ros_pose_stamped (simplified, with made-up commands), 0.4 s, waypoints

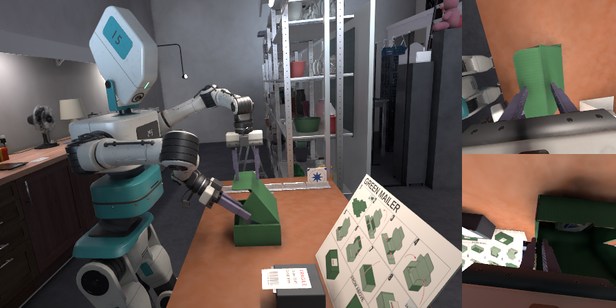R 477 -74 116, 81 0 -59, 3 100 3, 16. L 481 31 216, 0 0 -100, 100 1 0, 62. Base. Camera 550 -1011 552, -11 97 -23, 99 10 -8
right_pose: {position: {x: 0.4768, y: -0.0744, z: 0.1160}, orientation: {x: 0.018, y: 0.892, z: 0.007, w: 0.452}}
right_gripper: {position: 0.0163}
left_pose: {position: {x: 0.4812, y: 0.0305, z: 0.2158}, orientation: {x: 0.703, y: 0.711, z: 0.001, w: 0.002}}
left_gripper: {position: 0.0619}
base: {forward: 0.0000, left: 0.0000, turn_left: 0.000}

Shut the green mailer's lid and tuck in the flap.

right_pose: {position: {x: 0.4551, y: -0.0849, z: 0.1137}, orientation: {x: 0.000, y: 0.907, z: 0.037, w: 0.419}}
left_pose: {position: {x: 0.4813, y: 0.0306, z: 0.2154}, orientation: {x: 0.702, y: 0.712, z: 0.001, w: 0.002}}
left_gripper: {position: 0.0626}
